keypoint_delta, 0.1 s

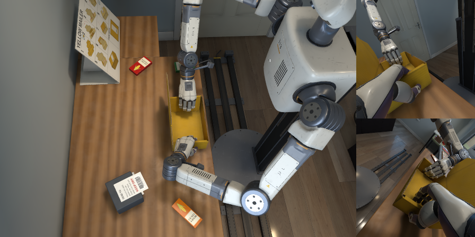R 113 1214 741, -1 100 2, 9 2 -100, 29, tips 16 27 123, 21 69 124, 4 75 124, -13 75 122, -28 77 110. L 132 1232 517, 38 90 24, -14 31 -94, 0, tips 23 -50 119, 20 -67 125, 3 -62 124, -12 -58 121, -28 -62 109. Camera 1256, 4 88 47, 100 -5 0

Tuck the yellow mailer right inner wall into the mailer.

R498510496503501484499501523t500513497i500492499m500495500r500493500l500493500 L499510496504498500503498500t498480488i500522492m501507498r500502499l500501500
